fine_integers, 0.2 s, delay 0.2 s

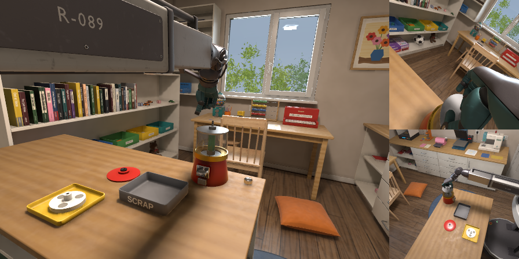R 791 -32 258, -2 17 -99, 99 14 0, 21, tips 16 20 105, 17 76 105, 6 37 87, -9 31 79, -19 32 71. Base. Camera 82 -237 380, 93 28 -24, 30 -95 4
79146,-3186,25827,-19736,-22712,-1733,2092,1637,2037,10536,1676,7603,10536,602,3654,8688,-862,3123,7857,-1858,3202,7076,0,0,0

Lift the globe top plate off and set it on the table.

80971,-8621,26522,-19631,-22397,-2042,2079,1631,2066,10559,1656,7551,10517,599,3675,8673,-864,3131,7741,-1822,3227,7120,9,-9,1
